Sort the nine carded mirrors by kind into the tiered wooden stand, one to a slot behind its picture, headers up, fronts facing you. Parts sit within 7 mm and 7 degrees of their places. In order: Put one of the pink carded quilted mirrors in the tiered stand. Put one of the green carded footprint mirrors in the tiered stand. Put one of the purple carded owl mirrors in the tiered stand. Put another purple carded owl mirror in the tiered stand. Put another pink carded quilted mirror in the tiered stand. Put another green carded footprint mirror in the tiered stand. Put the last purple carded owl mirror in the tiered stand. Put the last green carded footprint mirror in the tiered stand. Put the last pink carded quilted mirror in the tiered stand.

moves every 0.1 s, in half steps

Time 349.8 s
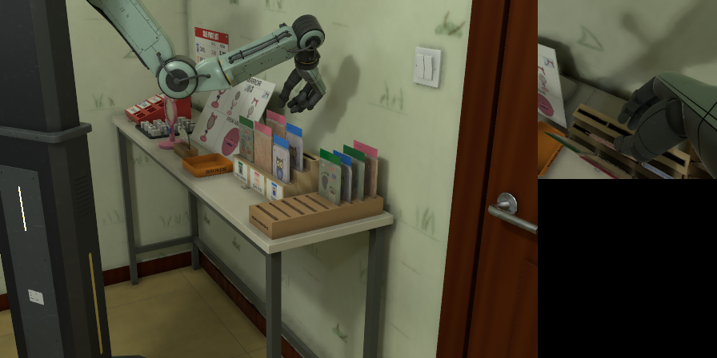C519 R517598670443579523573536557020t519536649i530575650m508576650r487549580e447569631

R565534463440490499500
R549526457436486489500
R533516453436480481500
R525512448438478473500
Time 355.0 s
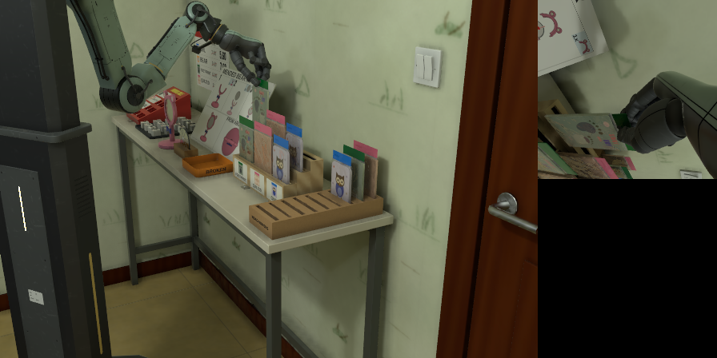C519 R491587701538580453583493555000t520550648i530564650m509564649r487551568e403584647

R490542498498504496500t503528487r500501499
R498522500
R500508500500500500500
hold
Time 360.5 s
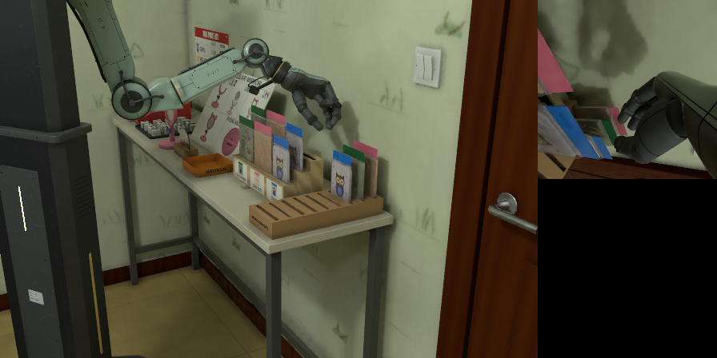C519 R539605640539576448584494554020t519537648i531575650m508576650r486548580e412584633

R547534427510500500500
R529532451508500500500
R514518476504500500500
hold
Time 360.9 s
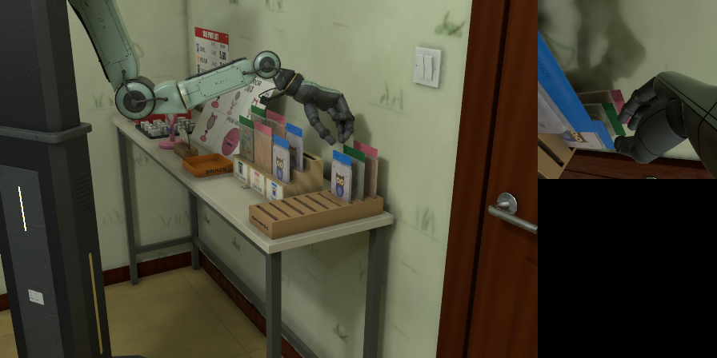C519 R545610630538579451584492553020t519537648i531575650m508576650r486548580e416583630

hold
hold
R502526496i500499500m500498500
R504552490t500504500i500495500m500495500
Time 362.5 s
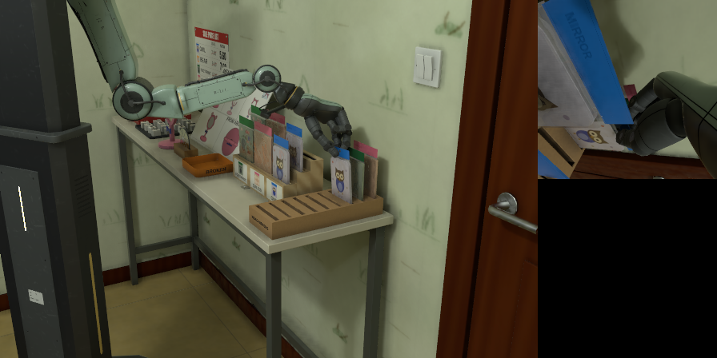C519 R546617628538578451584492553000t520546648i531562650m508561649r486548576e415584629

R498436502t502526489i497488495m499489494r500500496
R494420506500502500500t502521492i498490496m499491495r500500497
R488406514t502522491r500501497
R480402526500504500500t502525489i497488495m500489494r500501497
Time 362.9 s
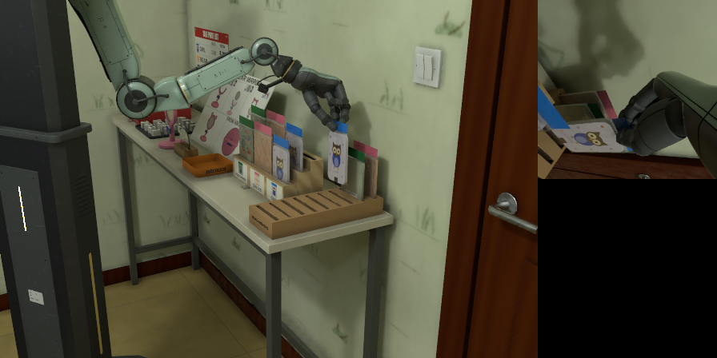C519 R544599631538578451585491553000t520546648i531561650m507562649r486549572e417583630

R471410539498504498500t503528487i496487494m499487492r500501497
R461438557t503529487m499486492r500501497
R451466571500500502500
R443490581r500501498
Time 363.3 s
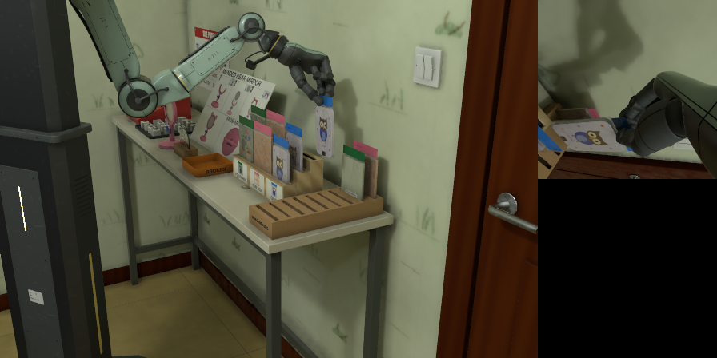C519 R534587644538578451585491552000t520547648i530561650m511561649r486550569e416583634

R443502581
R453508565500498502500
R469508543
R484506520
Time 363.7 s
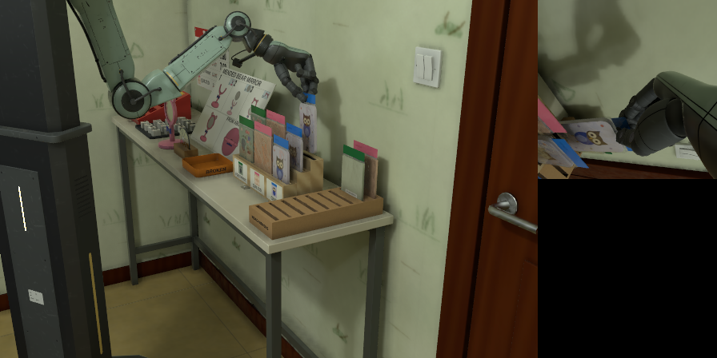C519 R525588656538578451585492553000t520547648i530561650m511561649r486551568e410584636

hold
Rt502527488i497488495m496488493r500501499
Rt501521492i498491497m496491495
Rr500498503
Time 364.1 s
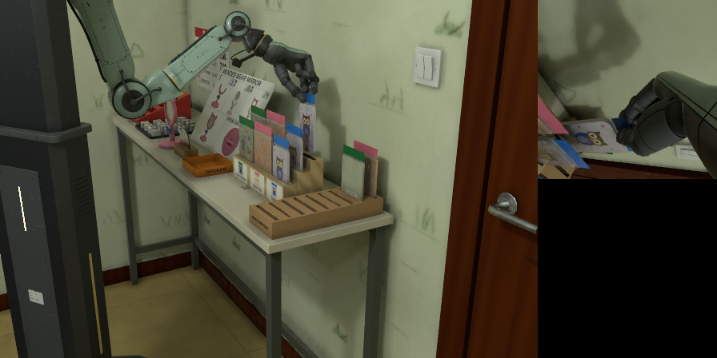C519 R525588656538578451585492553000t520546648i531562650m507561649r486551567e410585636

hold
Ri498491496r500498503
Rr500497503
hold
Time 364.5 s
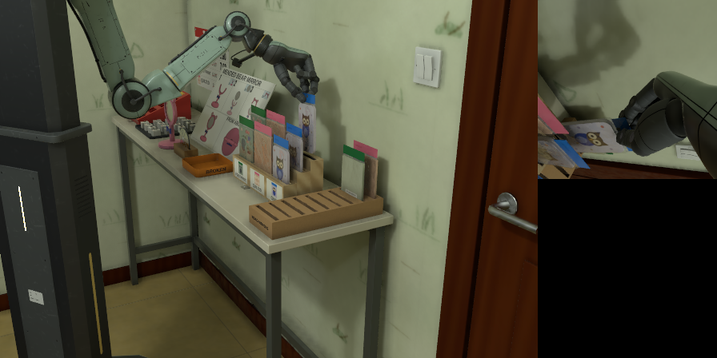C519 R525588656538578451585492553000t520546648i531561650m507561649r486547572e410585636

Rt501521492r500497502
hold
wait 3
R502502502504498500500
R502506502510498500500
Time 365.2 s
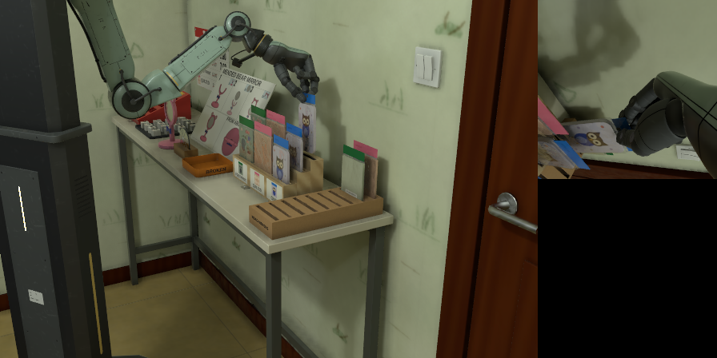C519 R526588656538579452584491553000t520546648i531561650m507561649r486545573e410585636

R502506500510498500500
R502504498506498500500
R502502500504498500500
R500502500
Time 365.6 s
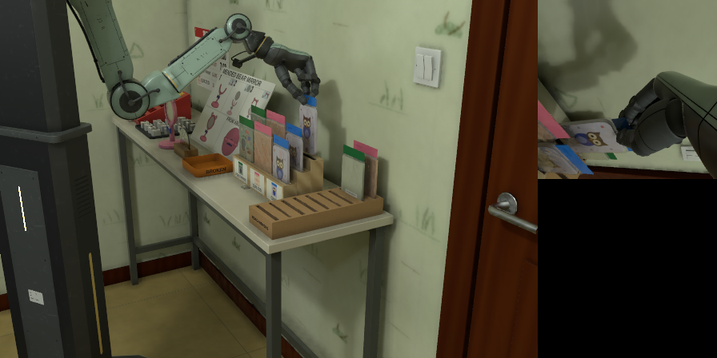C519 R526590657539581457584488554000t520546648i531561650m507561649r486545573e409585635

R500504500
R500504500
R498506500
R498506500
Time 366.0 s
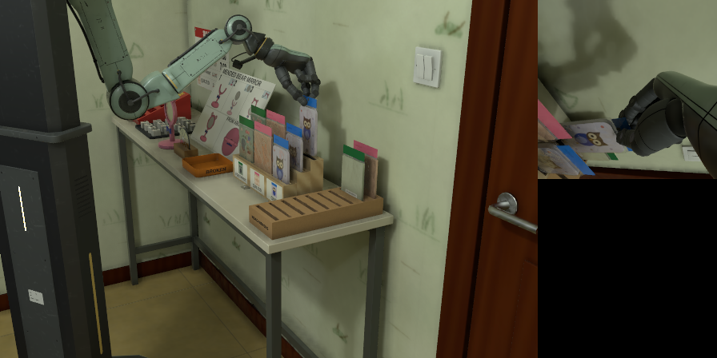C519 R526591657539582457583488554000t520546648i531561650m507561649r486545573e409585635

R500510500
R500512500
R500518500
R500522500
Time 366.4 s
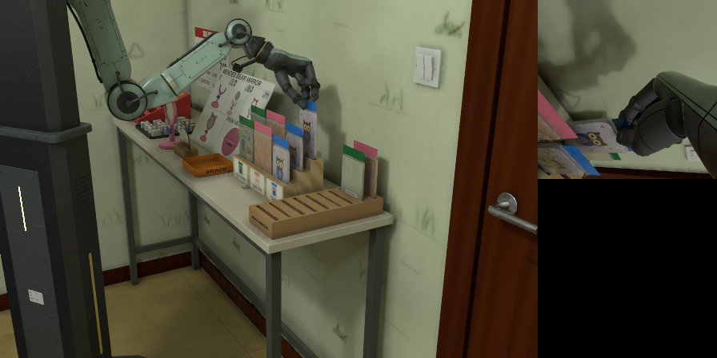C519 R526594657539582457584488554000t520546648i531561650m507561649r486545573e408585634

R500526500
R500530500
R498530500
R498526500
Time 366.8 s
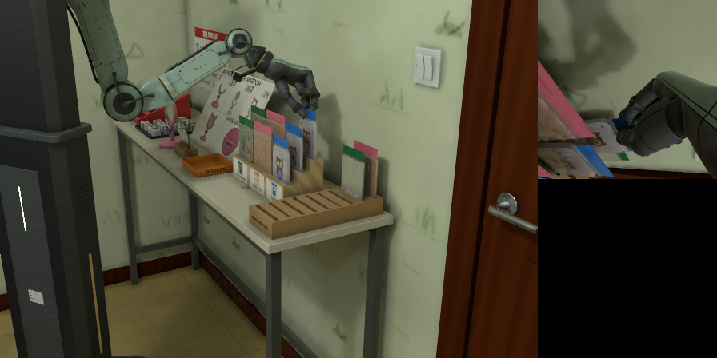C519 R526600657539582457584488554000t520546648i531561650m507561649r486545573e405586634

R500516500
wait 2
R500500500t501516494i498493497m500493496r500498502
Rt500505498i499498499m500497499r500499501
Rt500499500i500501500m500501500r500501499
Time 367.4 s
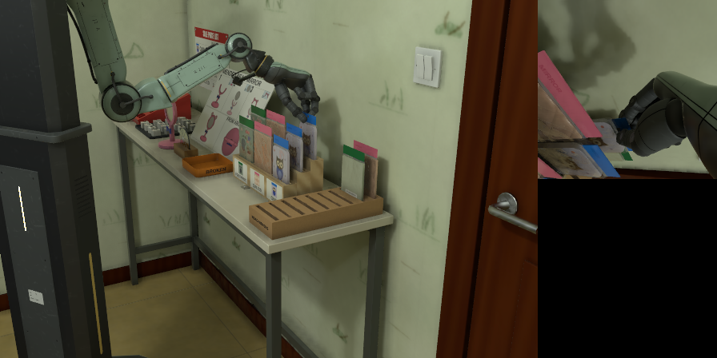C519 R526602657539582457583488554000t519546648i530561650m507562649r486543574e405586633

hold
R500498500i500501500
R500494502t500499500i500501500m500501500
R498472504t500497500i500503500m500503500
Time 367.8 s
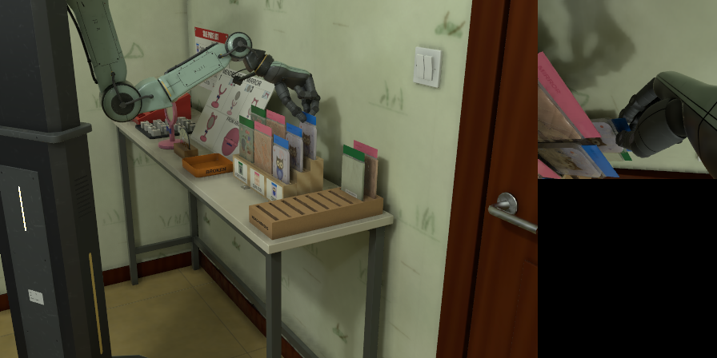C519 R526601657539582457583488554001t519543649i531564650m507564650r486545573e405586633

R498450506500502502500t500493500i500509500m500508500r500501502
R506450498498514510500t500491500i500513500m500511500r500502505
R518462486494526518500t500491500i500512500m501512500r500502505
R532478471492540526500t500495500r500502504
